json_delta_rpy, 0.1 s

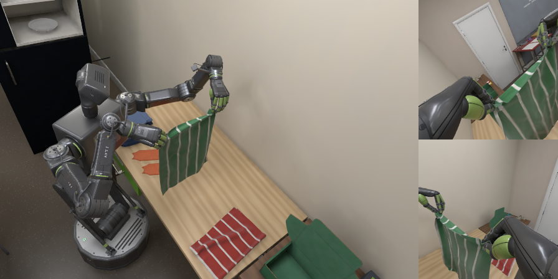R 391 20 1362, 25 62 -74, 95 1 32, 0, tips 15 41 124, 22 50 126, 5 48 126, -13 47 122, -28 48 109. L 487 291 1366, 16 -32 -93, -71 63 -33, 0, tips 14 -40 125, 22 -49 125, 4 -50 127, -13 -47 122, -28 -49 109. Base. Camera 822 -667 2217, -23 66 -72, 88 45 14

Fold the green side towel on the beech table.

{"right": {"position": {"x": 0.4, "y": -0.5, "z": -0.1}}, "left": {"position": {"x": 0.4, "y": -0.5, "z": -0.1}}, "base": {"forward": -3.1, "left": 3.3, "turn_left": -0.7}}
